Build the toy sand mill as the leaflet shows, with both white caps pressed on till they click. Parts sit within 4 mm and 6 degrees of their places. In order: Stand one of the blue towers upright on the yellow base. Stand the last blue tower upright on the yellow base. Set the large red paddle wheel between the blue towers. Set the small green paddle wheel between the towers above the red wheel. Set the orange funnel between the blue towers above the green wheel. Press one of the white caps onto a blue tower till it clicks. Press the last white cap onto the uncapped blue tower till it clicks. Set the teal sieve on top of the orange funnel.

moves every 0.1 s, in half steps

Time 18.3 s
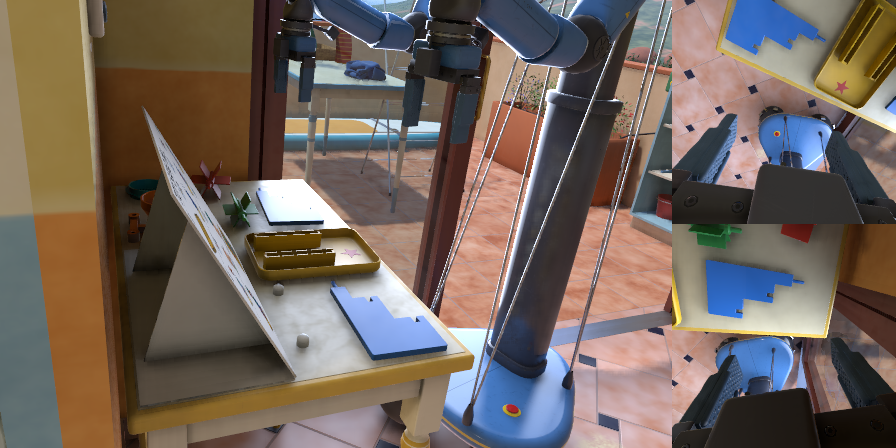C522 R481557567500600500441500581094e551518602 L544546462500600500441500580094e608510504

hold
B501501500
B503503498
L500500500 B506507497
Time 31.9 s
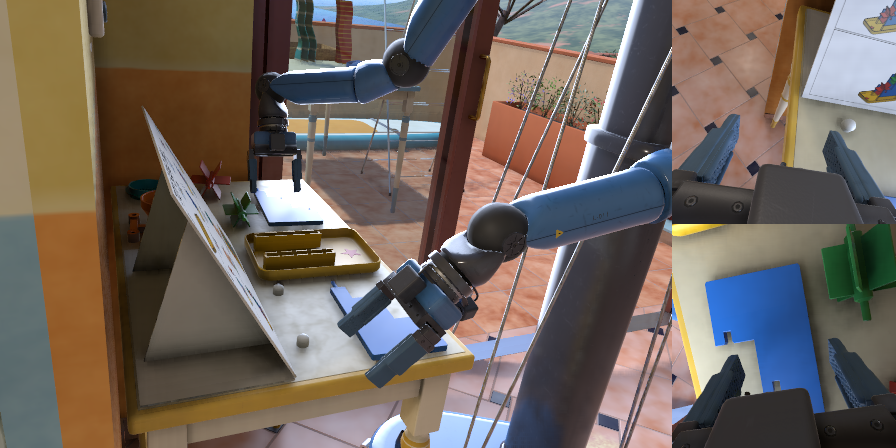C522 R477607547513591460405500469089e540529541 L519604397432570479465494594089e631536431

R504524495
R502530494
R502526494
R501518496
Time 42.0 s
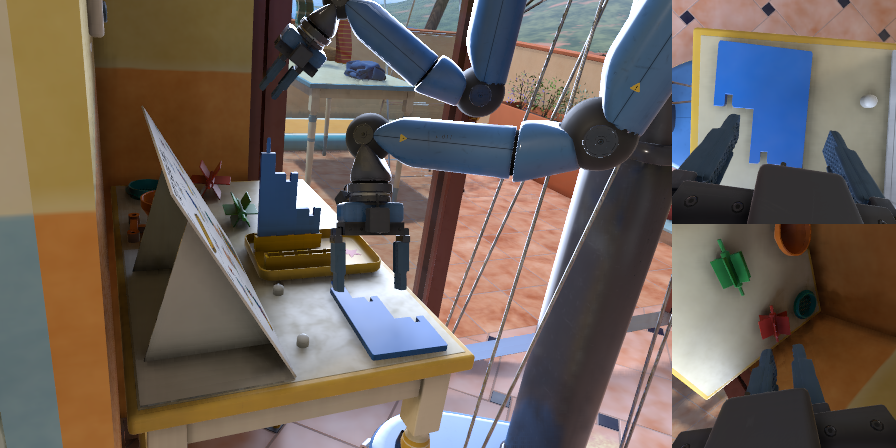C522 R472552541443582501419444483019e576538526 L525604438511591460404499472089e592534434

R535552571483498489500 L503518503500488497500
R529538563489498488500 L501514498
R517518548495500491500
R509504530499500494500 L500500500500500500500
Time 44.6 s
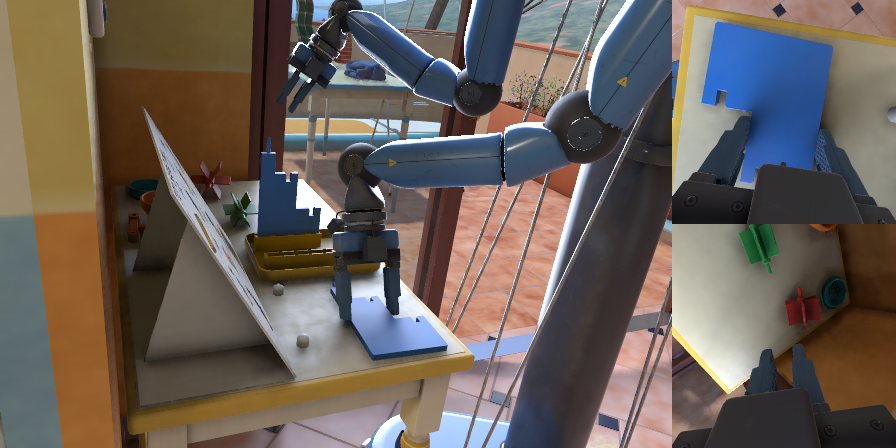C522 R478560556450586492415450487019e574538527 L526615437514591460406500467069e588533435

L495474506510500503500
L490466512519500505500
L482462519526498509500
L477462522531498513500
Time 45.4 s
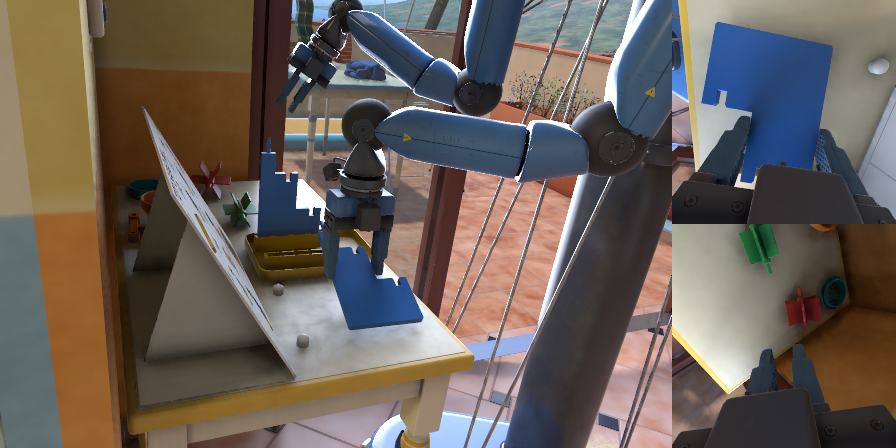C522 R478560556450586492415450487019e574538527 L518600446500600499406500466069e595535430

L469468529534500512500
L469468529534500512500
L469468529534500512500
L469468531534500512500
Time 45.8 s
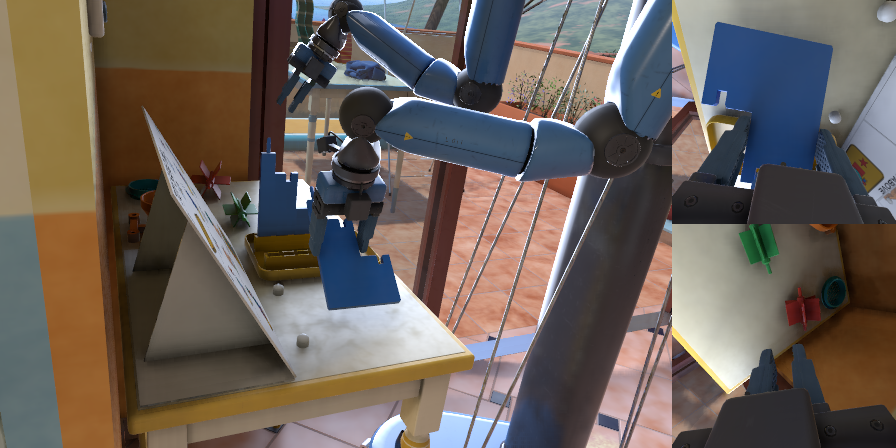C522 R478560556450586492415450487019e574538527 L511593452491596525406500466069e595535428

L469468531534500512500
L469470529534500512500
L469472529534500512500
L469472529534500512500
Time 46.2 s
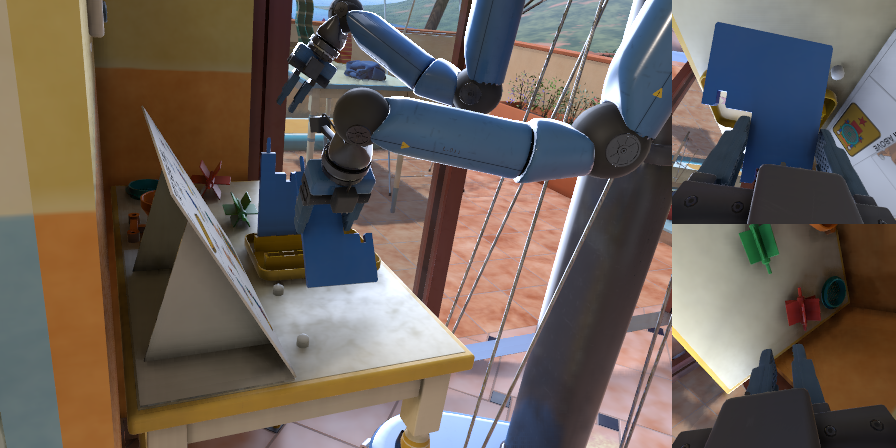C522 R478560556450586492415450487019e574538527 L504587458484587546406500467069e594535427

L469472529534500512500
L470474527534498512500
L471476528534498512500
L473480527534500512500
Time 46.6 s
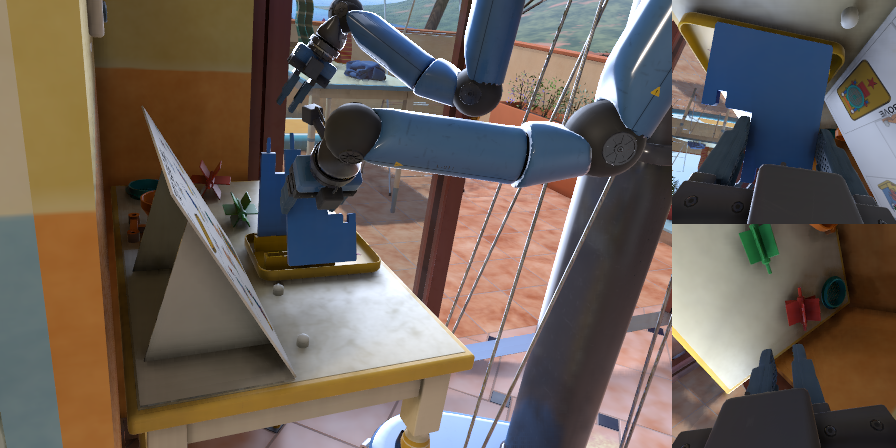C522 R478560556450586492415450487019e574538527 L497580465475568569406500466069e591534426

L472484524534500512500
L475490521533500514500
L480498518529500511500
L487506510518500507500
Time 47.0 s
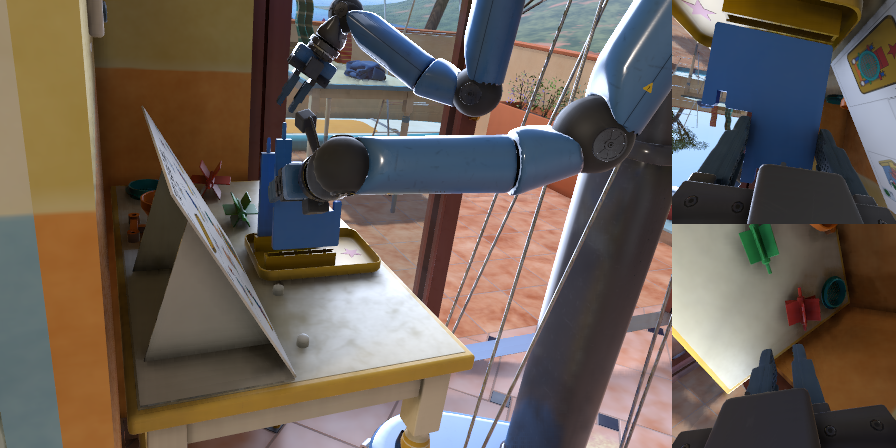C522 R478560556450586492415450487019e574538527 L491578470470546584406500466069e587533425

L493512505507500504500
L500508503504500501500
hold
hold
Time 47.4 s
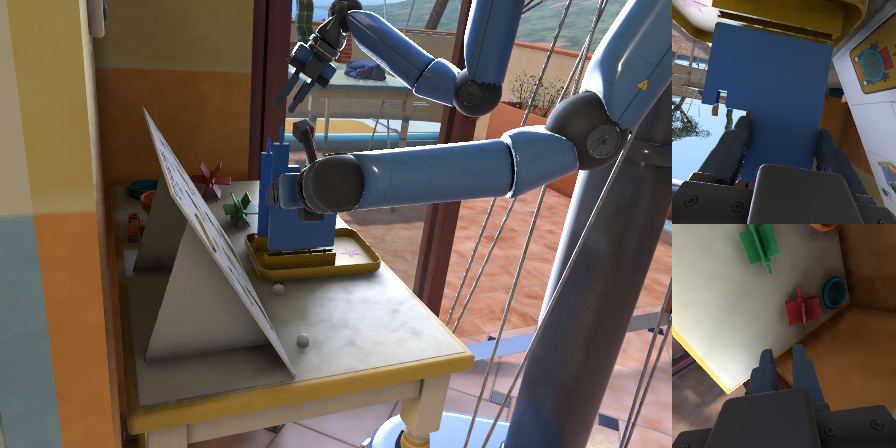C522 R478560556450586492415450487019e574538527 L490580471469542585406500466069e585532424

L500500500
hold
L500502500
L500506503
L500508503
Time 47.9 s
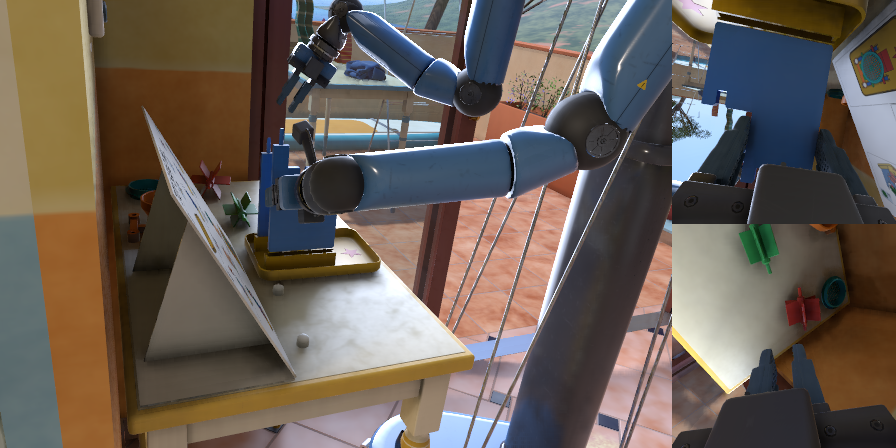C522 R478560556450586492415450487019e574538527 L490581471470542585406500466069e585532425

L499508502
L500510500
L502510501
L502510501
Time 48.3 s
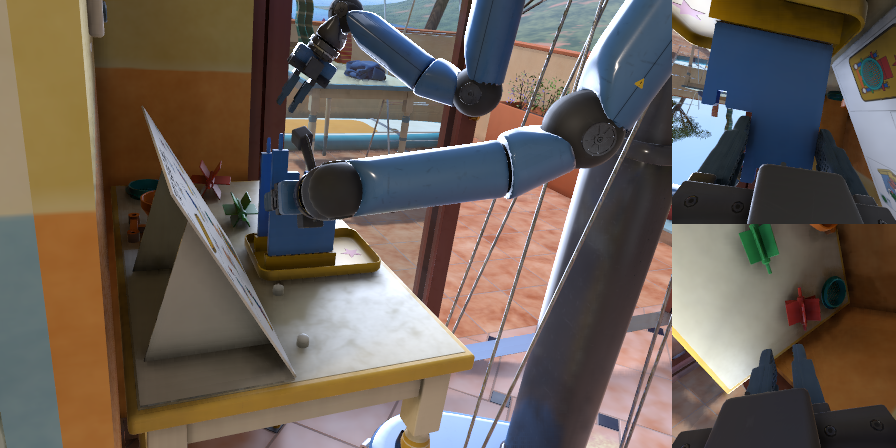C522 R478560556450586492415450487019e574538527 L490583472469542585406500466069e584532425

L500510500
L501510498
L500510500
L500510500
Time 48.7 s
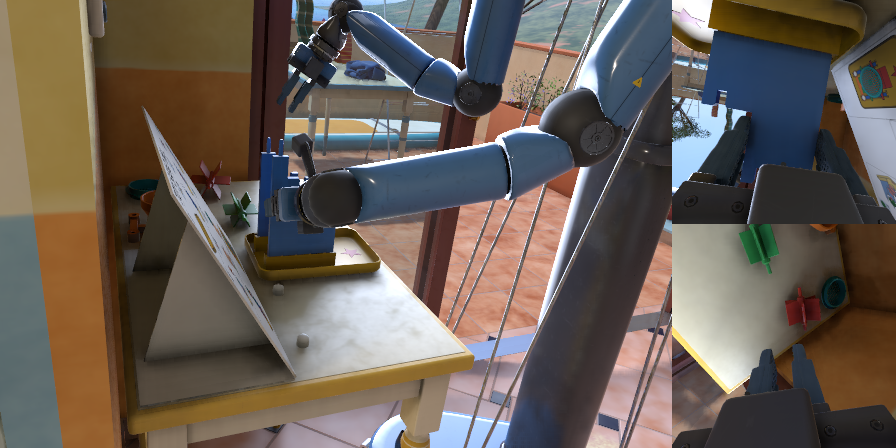C522 R478560556450586492415450487019e574538527 L490586472469542585406500466069e583531425

L500508500
L500510500
L500510500
L501510498
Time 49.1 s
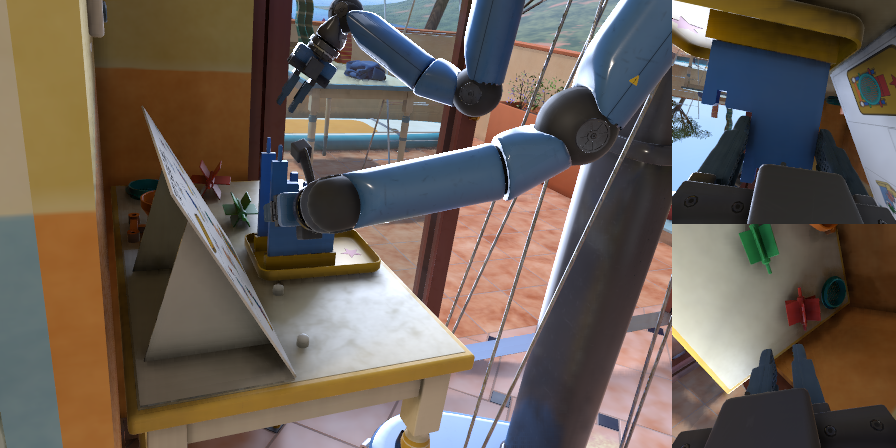C522 R478560556450586492415450487019e574538527 L490588472470542585406500466069e581531424

L501510498
L500510500
L500510500
L500506500
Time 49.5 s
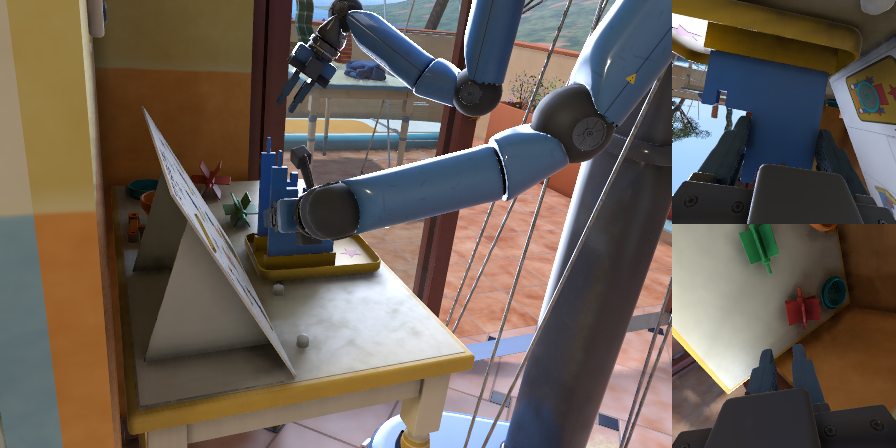C522 R478560556450586492415450487019e574538527 L490590472470542585406500466069e580530424

hold
hold
L502504501500500500520
hold
hold
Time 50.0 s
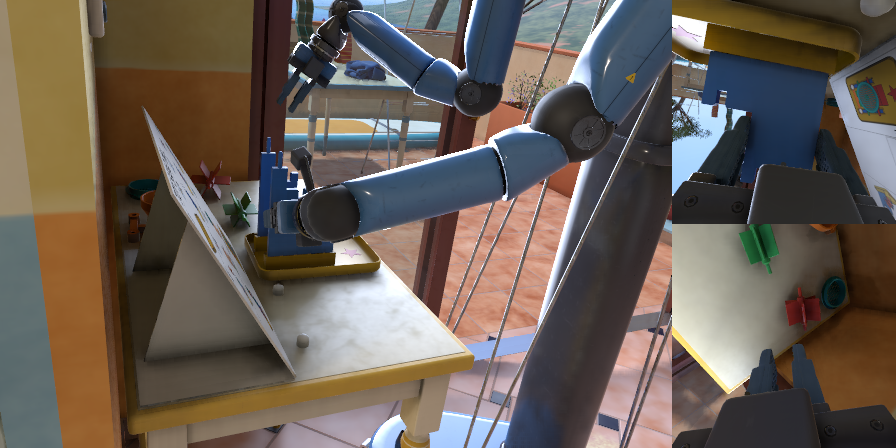C522 R478560556450586492415450487019e574537527 L490590471469541586406500466069e580530424

hold
hold
hold
R494504501 L501496496
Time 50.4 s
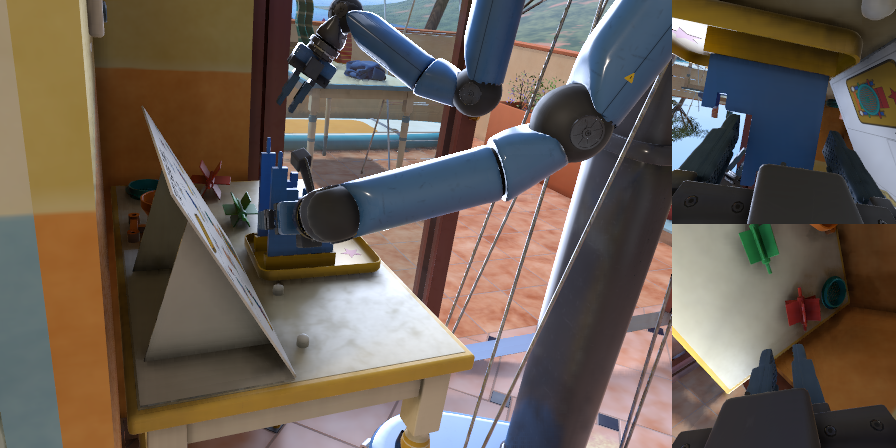C522 R478560556450586492415450487019e574538527 L490591472469542586406500466089e580530424

R484514500 L502490491
R469530500 L507480485
R449546502 L509470476
R435558503 L518468466493498499500
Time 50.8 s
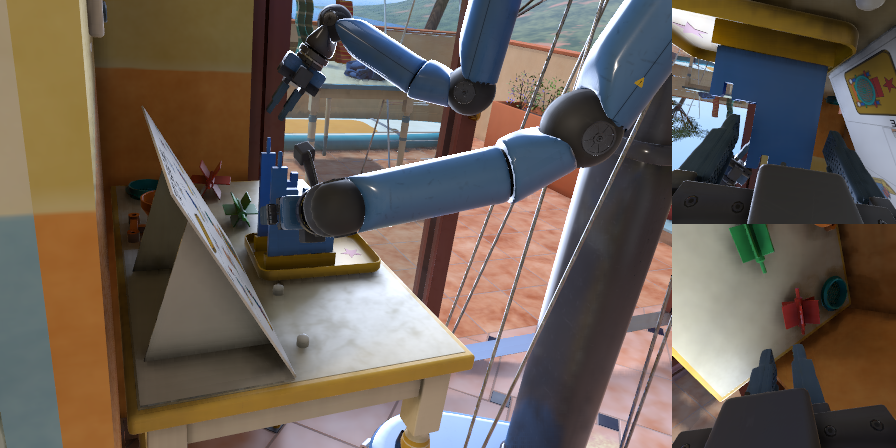C522 R471567557450587492415450487019e570537528 L492587468469542585406500466089e583532424

R425564503 L531472456481498498500
R425566503 L544484450473496496460
R431564502 L551500451468496495460
R439560502 L555512452465496495460
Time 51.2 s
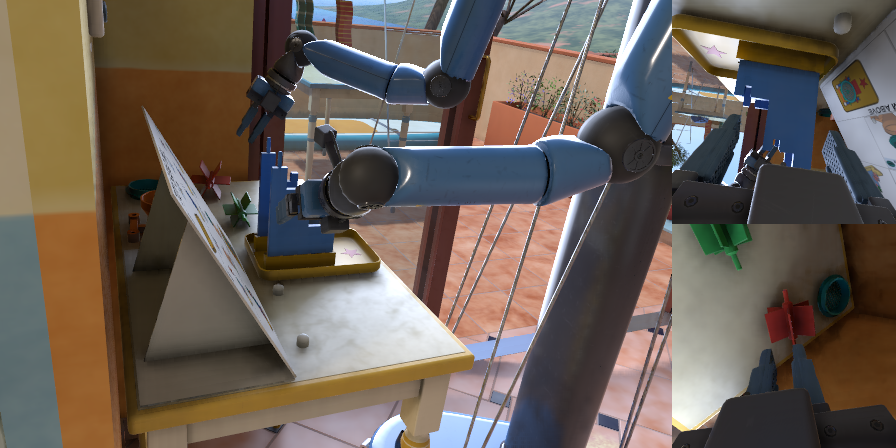C522 R455582557451587492414450487019e558536533 L500583458468558575407496464081e597536424

R452554499 L557518453465496495460
R467542499 L558524455467496496472
R482526500 L561526454466496498500
R491512498 L564528454464496496500
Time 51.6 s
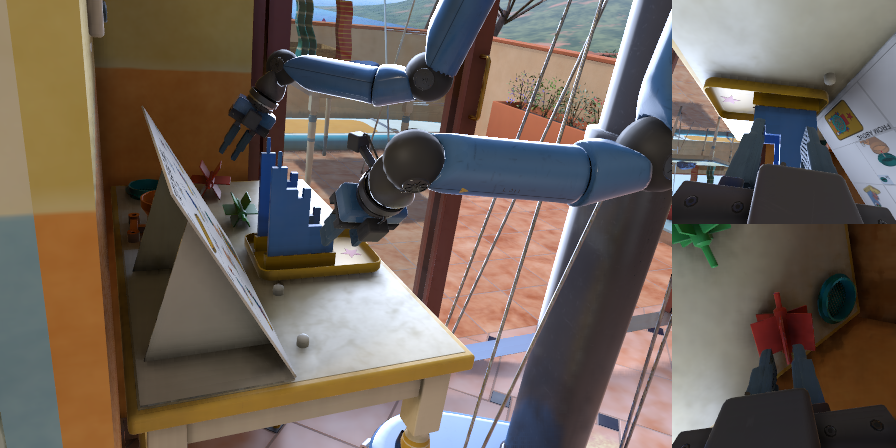C522 R447591557451587492414450487019e551534535 L511587448468574559408490463040e611537425

R498504499 L565528453465494495500
L565528453465494495500
L568530452465496495500
L570532449464496496500
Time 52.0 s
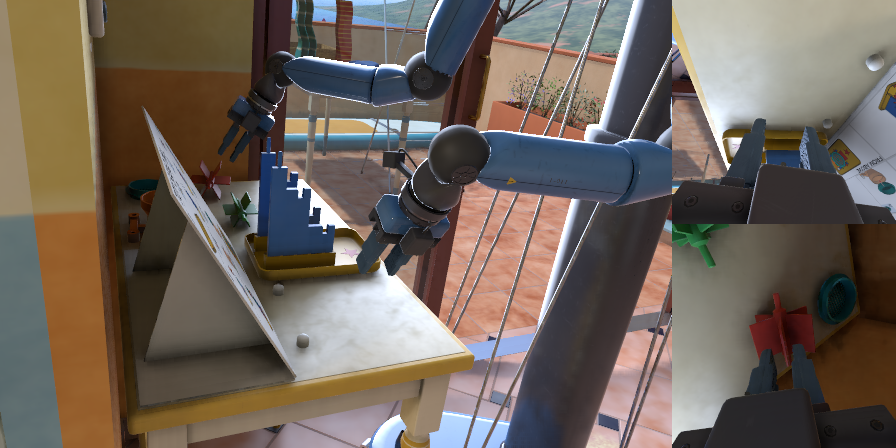C522 R447592557450586492415450487019e551534535 L528594436469589533409482463038e625537427

L573532446464494496500
L576530446467494496500
L580530444467496496500
L580530441468496497500
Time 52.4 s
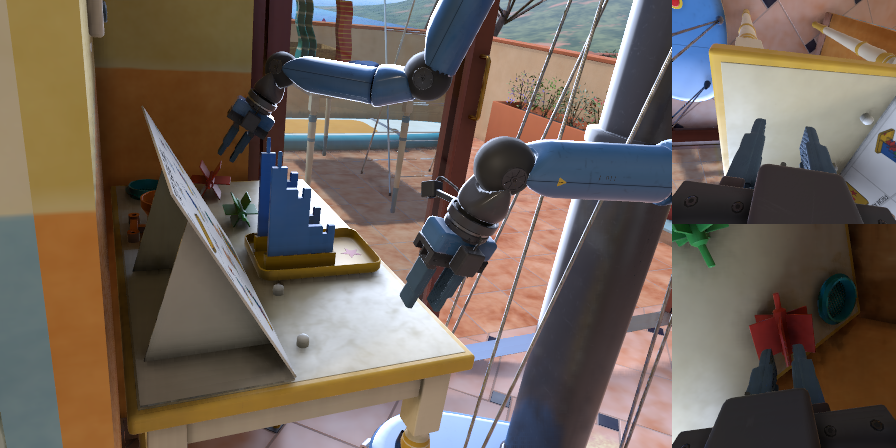C522 R446592557450586492415450487019e551534535 L544601424470595507410475465038e641534429

L574526445474496497500
L563520456483498499500
L543514470
L524508484497498500500
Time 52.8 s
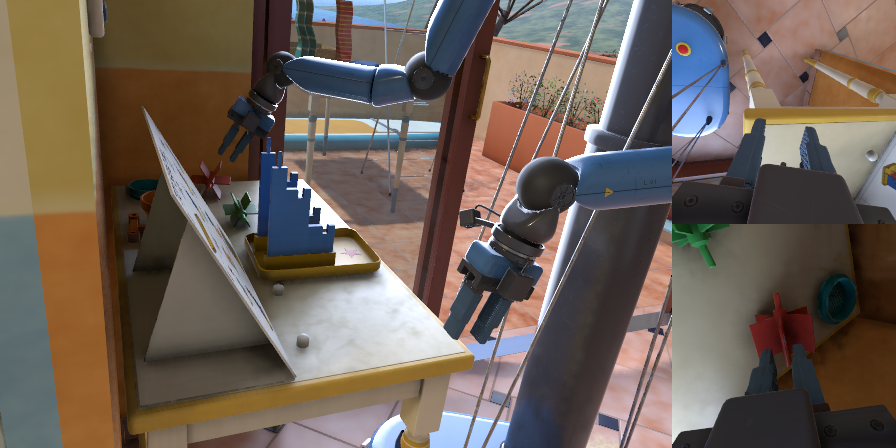C522 R447592557450586492415450487019e551534535 L558606414471595494410470467038e651530433

hold
L501500498498500499500
hold
hold
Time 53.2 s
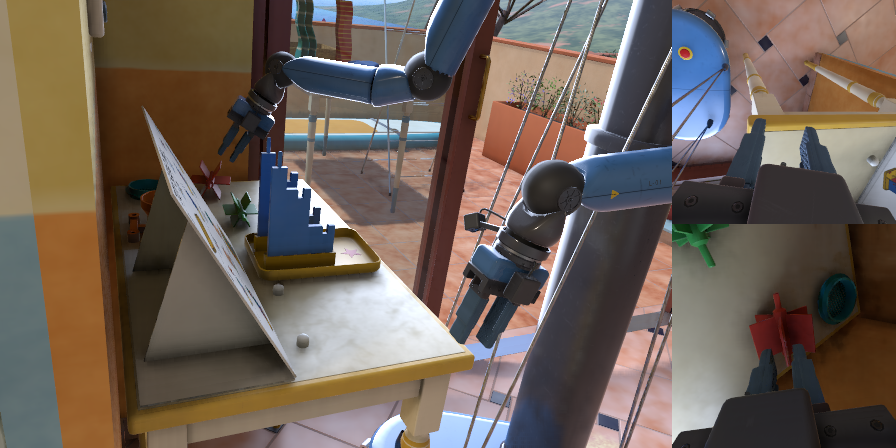C522 R446592557450586492415450487019e551534535 L559606413471596493410471467038e651530434

R496508499
R490520497
R484530497
R480534496
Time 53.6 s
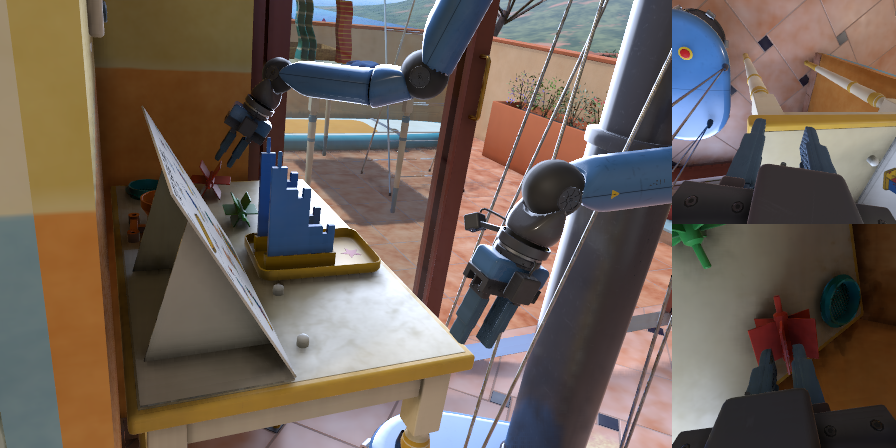C522 R444596557450586492415450487019e548533535 L559606413471596493410471467038e651530434

R483530496
R488520498
R496510499
R500502500
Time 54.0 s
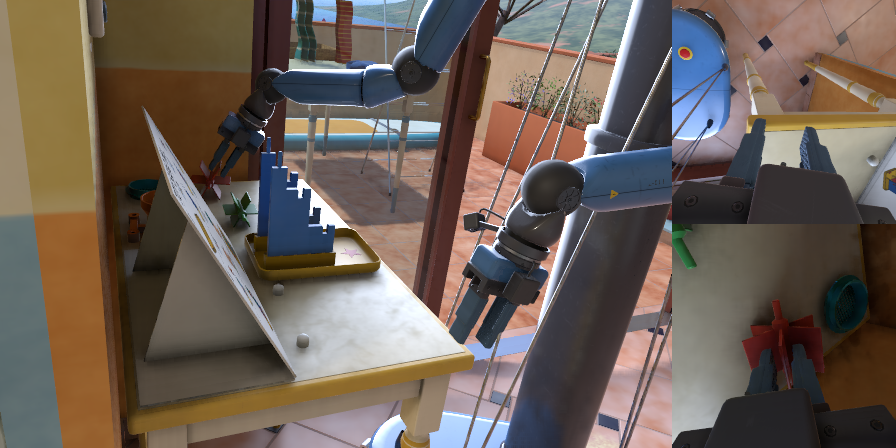C522 R442601556450586492415450487019e545532536 L559606413471596493410471467038e651530434

R500498500
R500498500500500500480
hold
hold
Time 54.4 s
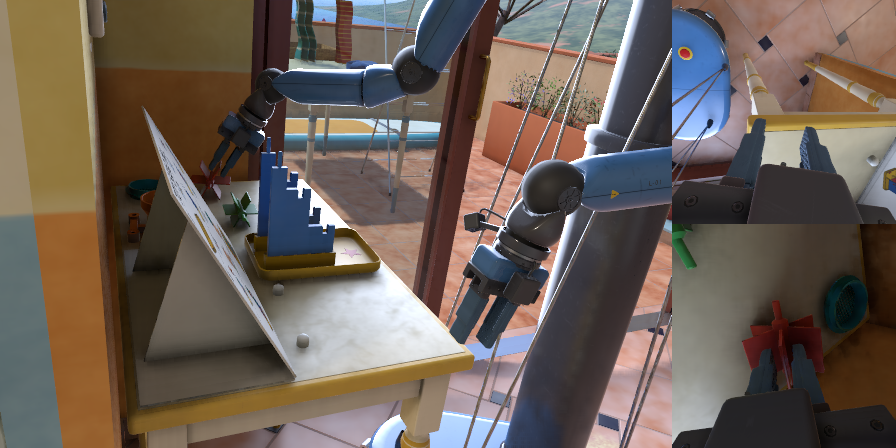C522 R442601556450586492415450487019e545532536 L559606413471596493410471467038e651530434

hold
hold
hold
hold
hold
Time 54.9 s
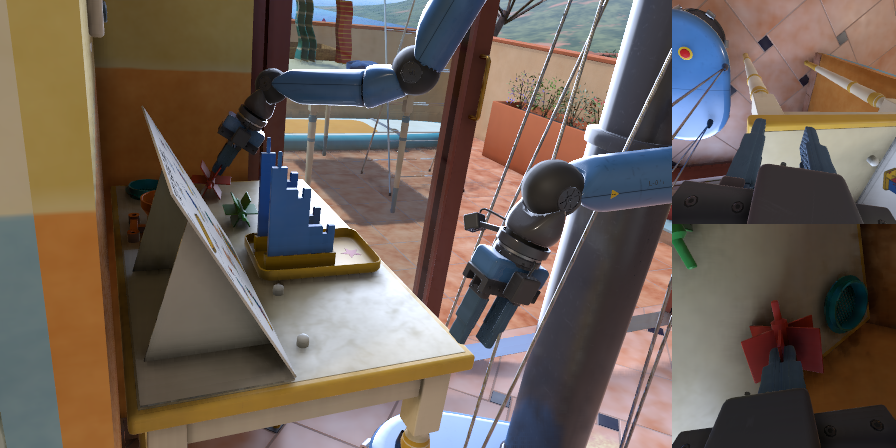C522 R442601556450586492415450487002e545532536 L559606413471596493410471467038e651530434

R505486497
R512470492
R529454480
R548442467
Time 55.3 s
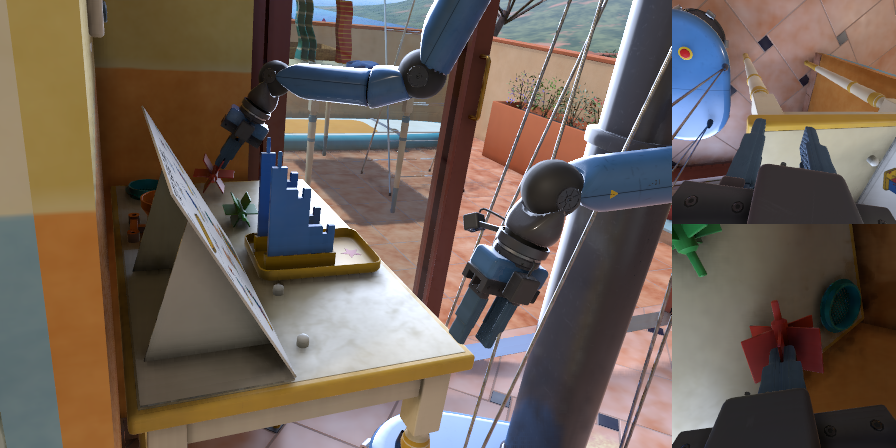C522 R445595554450586492415450487002e550533534 L559606413471596493410471467038e651530434

R563438458
R569440454
R572444451
R570448449498500499500
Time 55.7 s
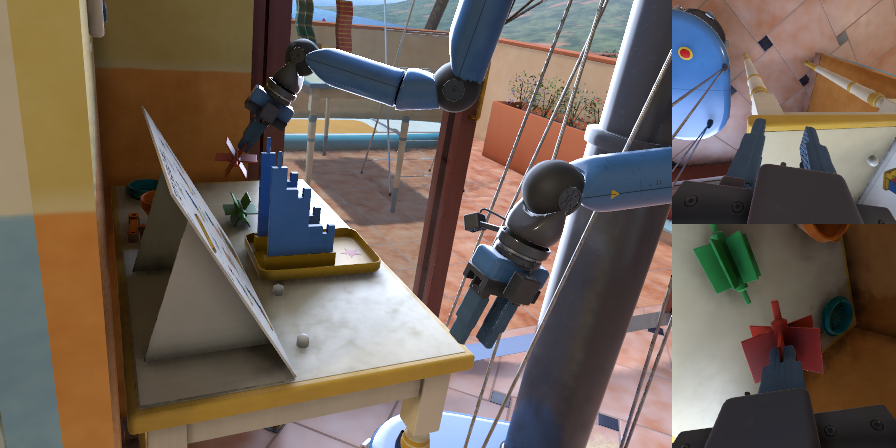C522 R460582544450586493415450487002e566537528 L559606413471596493410471467038e651530434

R572452448498498499500
R575452447
R576454446500496500500
R576456443500494500500
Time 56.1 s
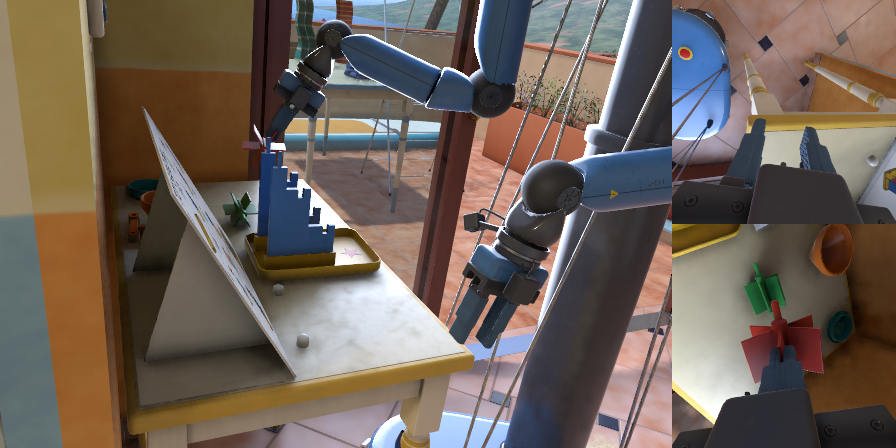C522 R476571532450586492415450485002e582537525 L559606413471596493410471467038e651530434

R577458442498492499500
R577460442498492499500
R577464439498492499500
R576468436500492500500
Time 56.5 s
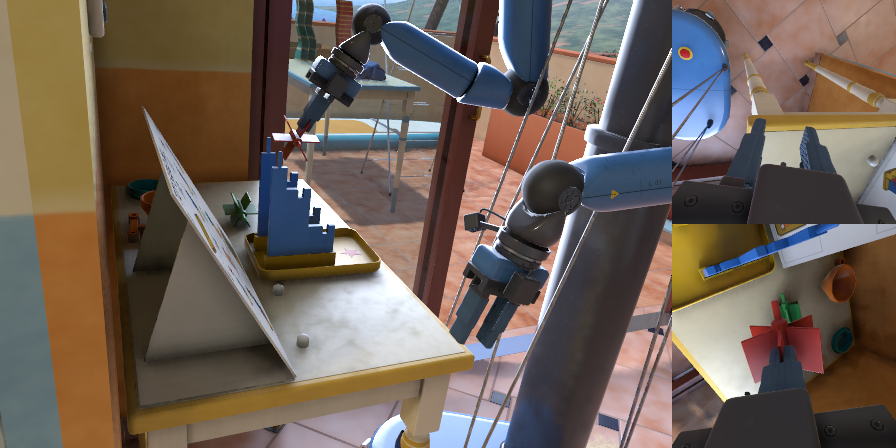C522 R493562519451587489415450481002e598535526 L559606413471596493410471467038e651530434

R576474433500492500500
R574482429498490499500
R570496425498488499500
R558516423500488500500
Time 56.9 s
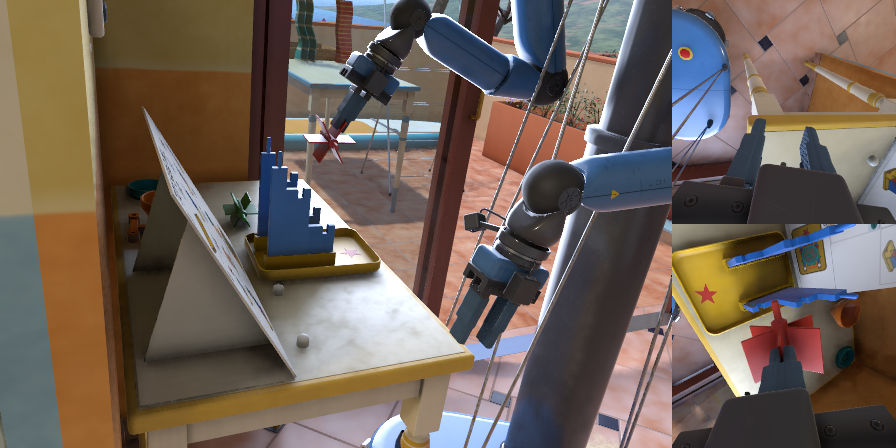C522 R507558506452587487417450476002e609530538 L559606413471596493410471467038e651530434

R532548430499490502500
R503574443497492500500
R483584460
R472580474
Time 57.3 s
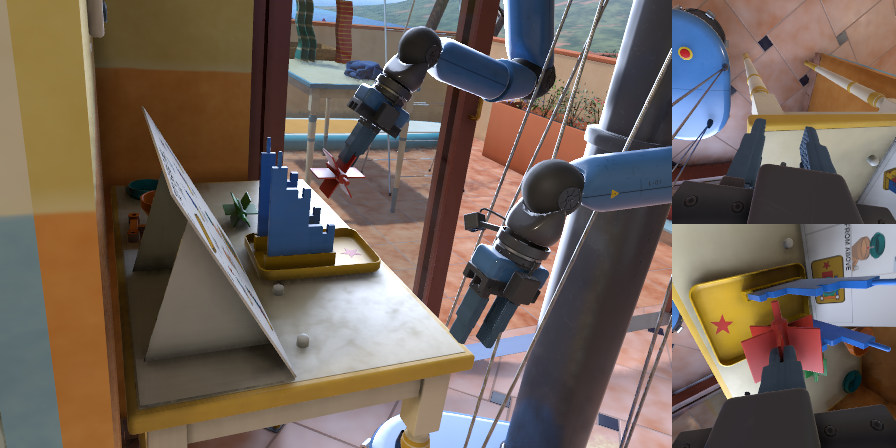C522 R511572491453587483418450471002e605530546 L559606413471596493410471467038e651530434

R470570483
R475556490
R484538494
R490520497
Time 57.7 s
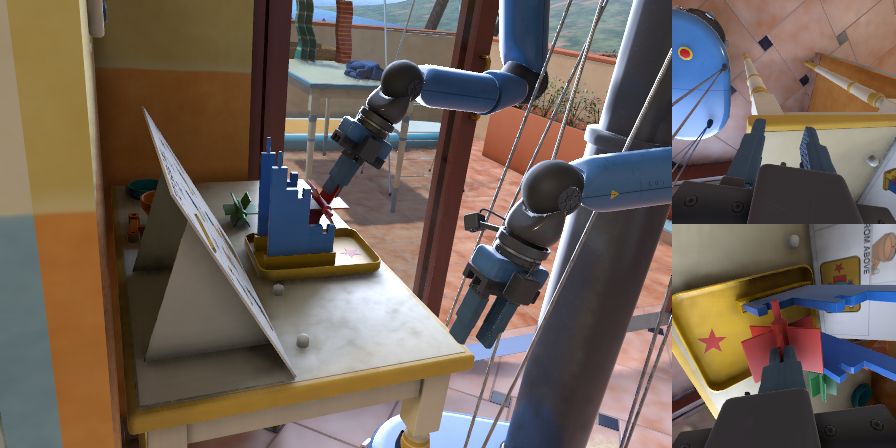C522 R506584489453587483418450471002e601532542 L559606413471596493410471467038e651530434

R496510499
hold
hold
hold
R500502500
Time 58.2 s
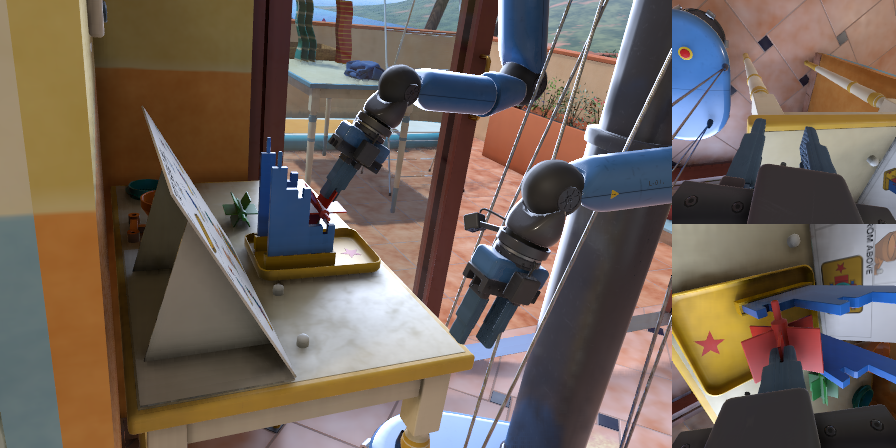C522 R505586489453587483418450471002e600533542 L559606413471596493410471467038e651530434

R500506497
R500508497
R498508499
R498510499
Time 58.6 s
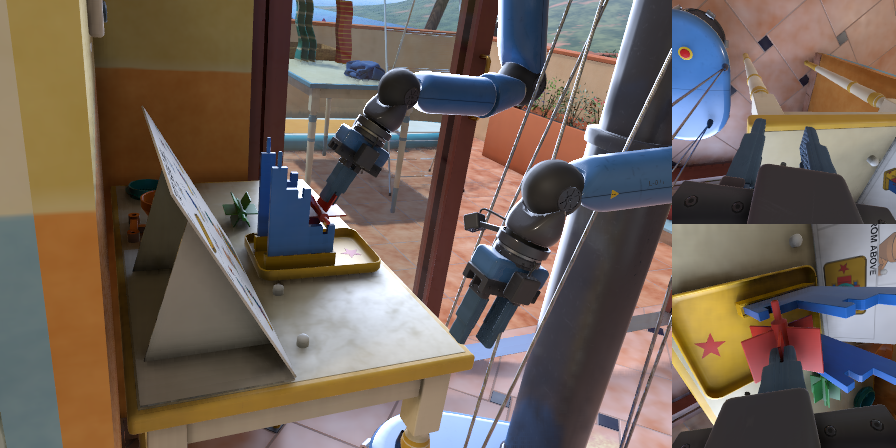C522 R505587488453587483418450471002e600533542 L559606413471596493410471467038e651530434

R500510500
R500510500
R500510500
R500510500
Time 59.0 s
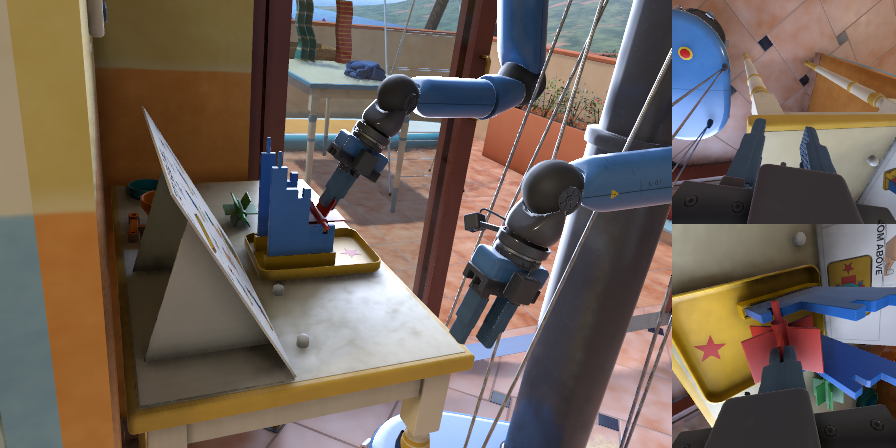C522 R505590488453587483418450471002e599533542 L559606413471596493410471467038e651530434

R500510500
R500510500
R500510500
R500506500
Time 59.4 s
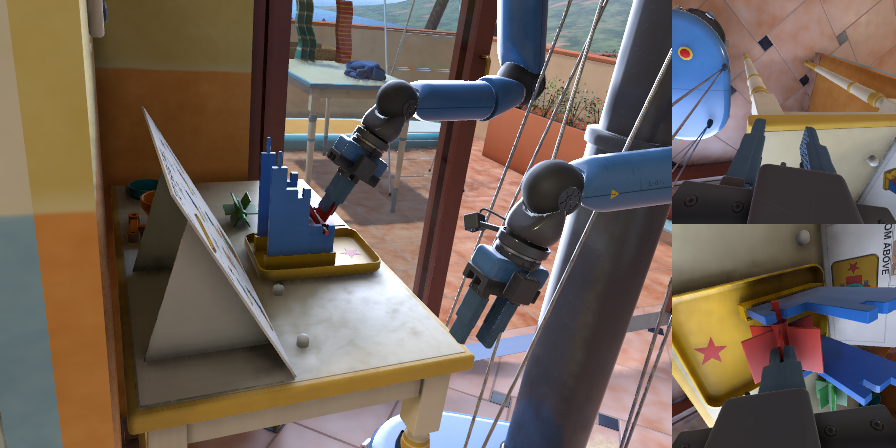C522 R505592488453587483418450471002e599533542 L559606413471596493410471467038e651530434

hold
hold
R502502501500498500518
hold
hold
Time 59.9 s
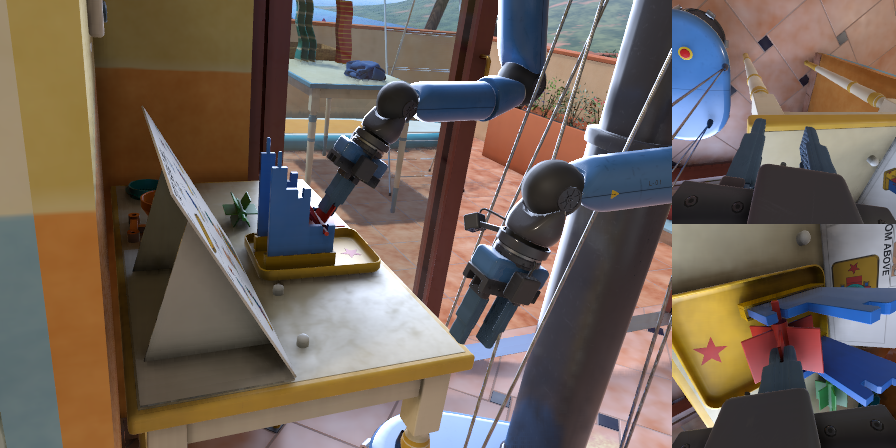C522 R505593488453586482419449470002e600533542 L559606413471596493410471467038e651530434

hold
hold
hold
R501494498
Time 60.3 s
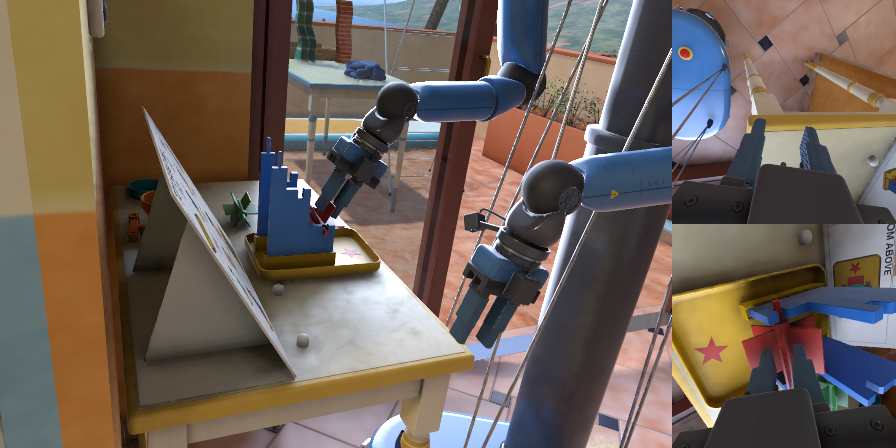C522 R505593488453586482419450470020e600533542 L559606413471596493410471467038e651530434

R504488501
R512478505
R519464508
R513450521
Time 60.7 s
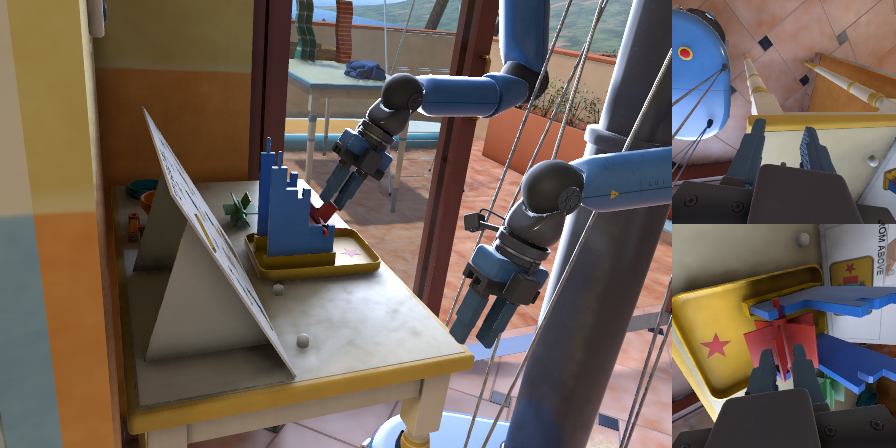C522 R508588489453586482419450470020e602532544 L559606413471596493410471467038e651530434

R494436539
R468442554
R441464562500502500500
R425488565
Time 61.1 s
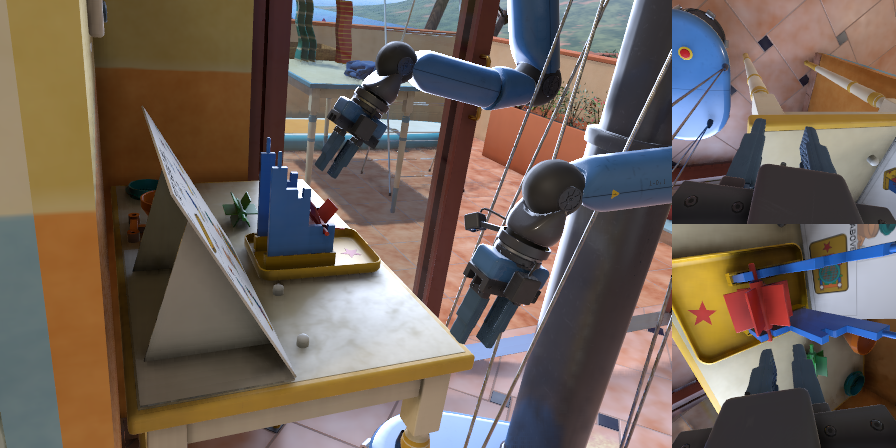C522 R502576500453586482419450471020e605532536 L559606413471596493410471467038e651530434

R420508566501502498500
R419522563501504498500
R420536559
R427546551502504501500
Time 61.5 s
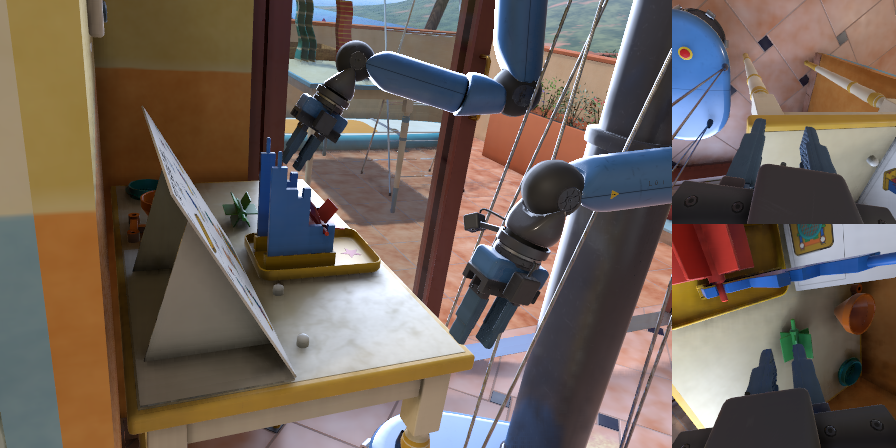C522 R486580513453587483418450472020e591536526 L559606413471596493410471467038e651530434

R432552545
R441554534502502501500
R454552521502502501500
R468542510
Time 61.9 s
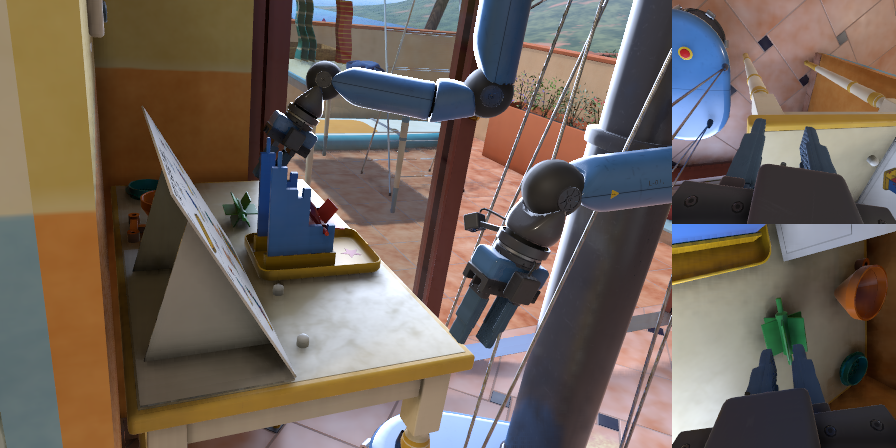C522 R472591522453587484418450473020e578537526 L559606413471596493410471467038e651530434

R482526503
R492514501500502500500
hold
hold
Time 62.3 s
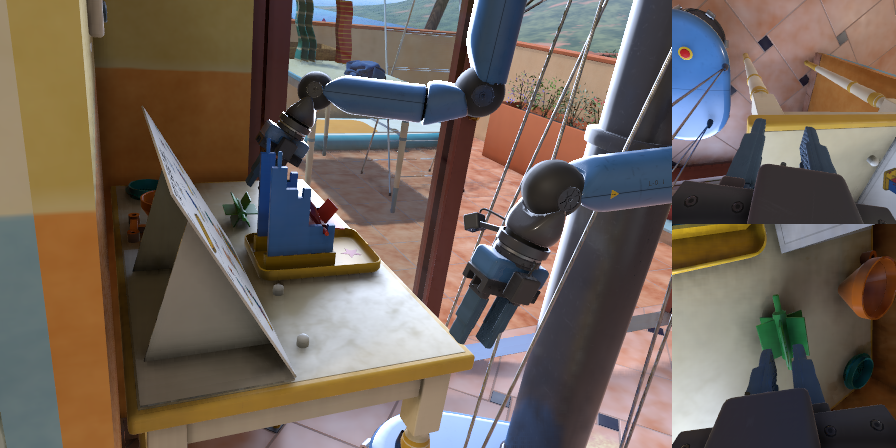C522 R468597523452587485417450474020e575538526 L559606413471596493410471467038e651530434

hold
R497510497
R491520495
R484528494
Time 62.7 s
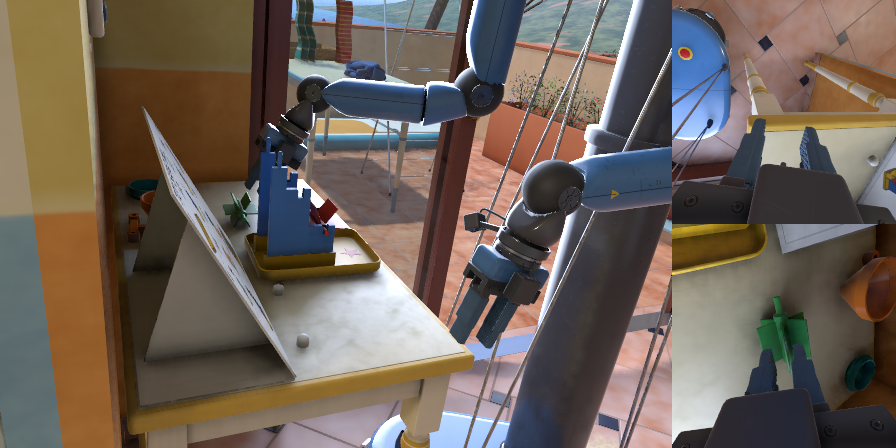C522 R467599522452587485417450474020e574538526 L559606413471596493410471467038e651530434

R481534495
R484528494
R491520495
R494510498
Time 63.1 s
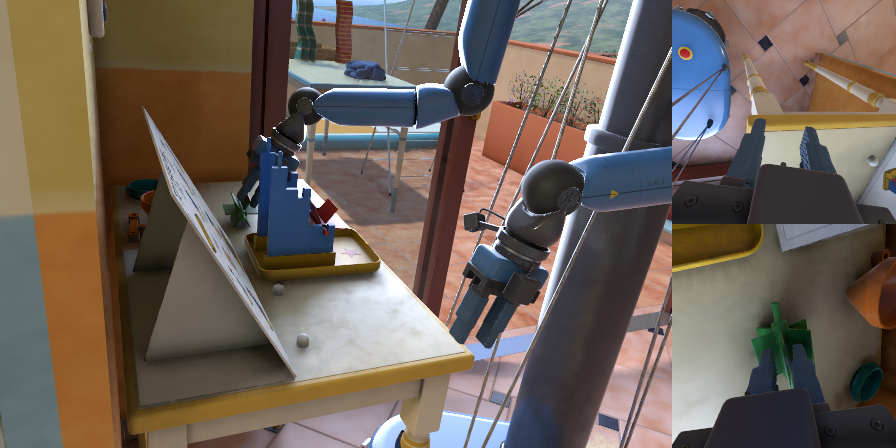C522 R464605521452587485417450474020e570537526 L559606413471596493410471467038e651530434

hold
hold
R502498501500500500480
hold
hold
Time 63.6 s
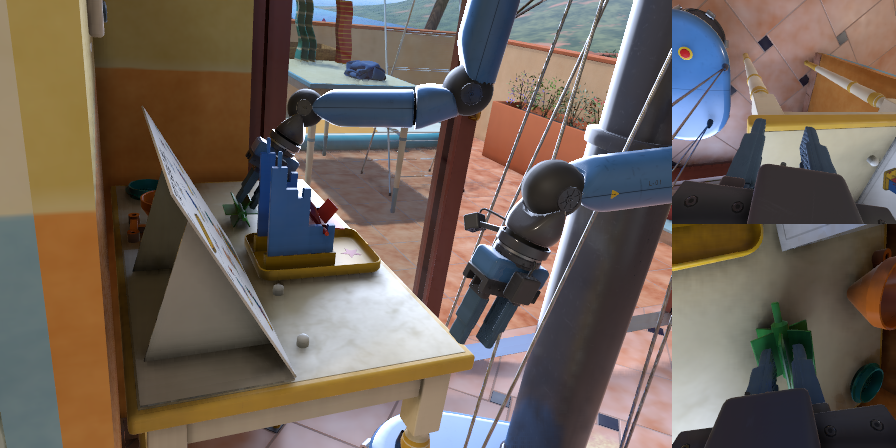C522 R464605521452587485417450474020e569537526 L559606413471596493410471467038e651530434

hold
hold
hold
hold
hold
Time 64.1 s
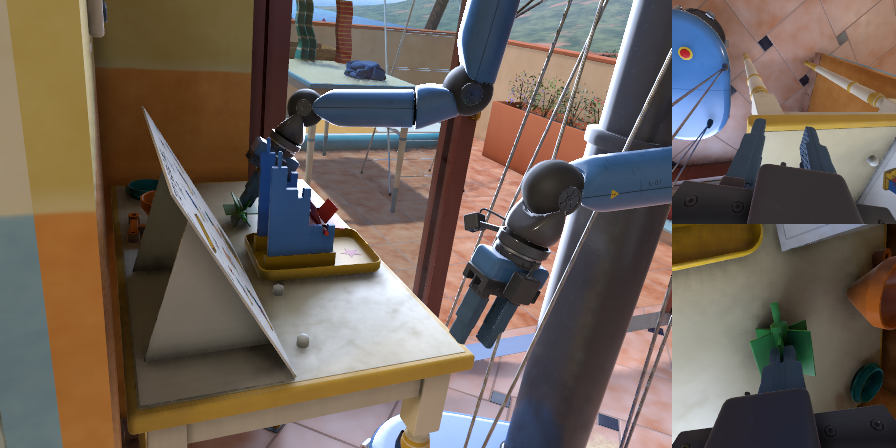C522 R464605521452587485417450474002e569537526 L559606413471596493410471467038e651530434

R503484500
R506464499
R514438499
R524418499
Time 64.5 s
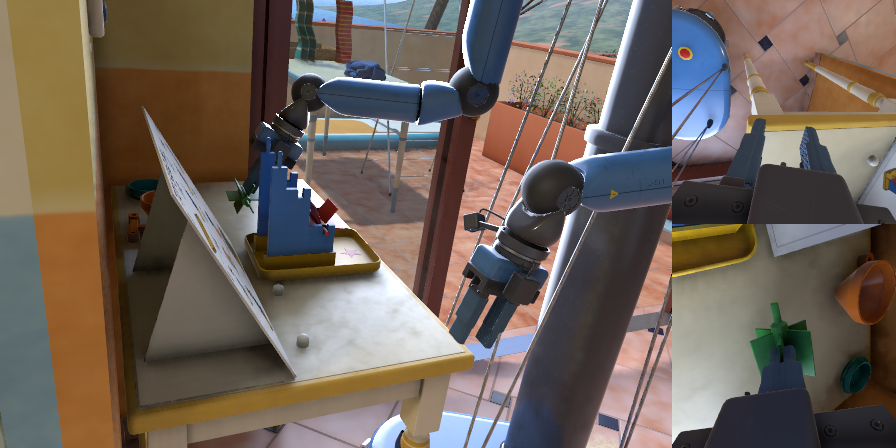C522 R466595521452587485417450474002e572537526 L559606413471596493410471467038e651530434

R538408498
R549408494
R558412486
R563416480
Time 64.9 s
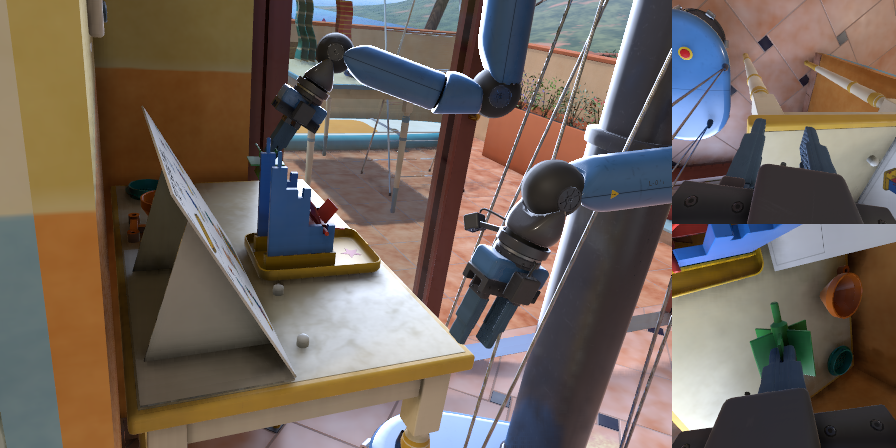C522 R477575519452586485417450474002e583537526 L559606413471596493410471467038e651530434

R565422471
R566428461500498500500
R566436445
R562448432498496499500
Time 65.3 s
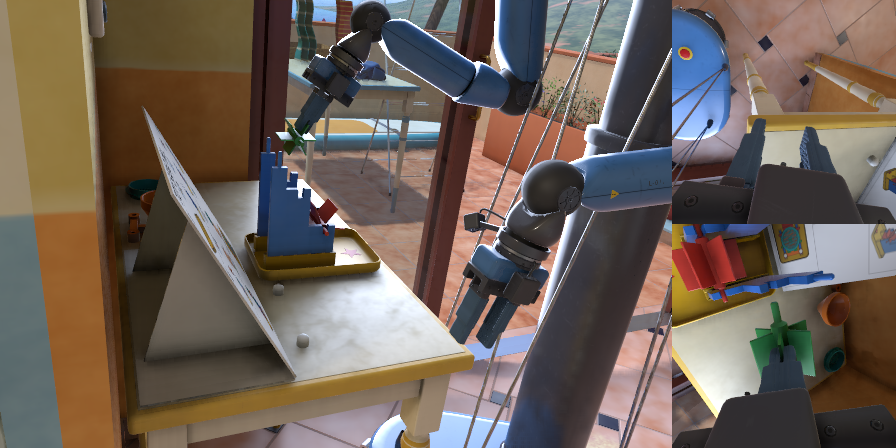C522 R490561511452586485418450473002e594536528 L559606413471596493410471467038e651530434

R549466416498496499500
R535486404498496499500
R514514405
R492538416500496500500
